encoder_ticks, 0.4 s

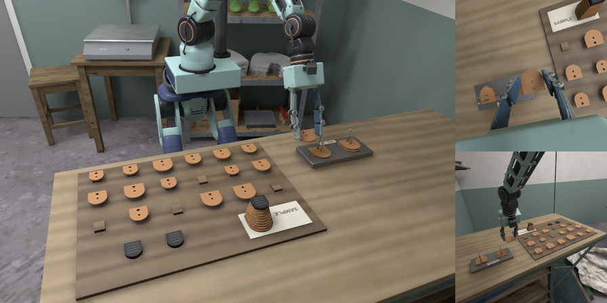R joints -31 28 -14 103 -4 26 24, 602 170 938, 43 1 -91, 0 -100 -1, 56. Torso joints 314. Base. Camera 1287 -323 1407, -78 29 -56, 33 94 2
1693,2364,1892,3225,1999,2340,2319,56,314,0,0,2048

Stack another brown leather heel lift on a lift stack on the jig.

1580,2400,1846,3188,2000,2359,2400,48,314,0,0,2048
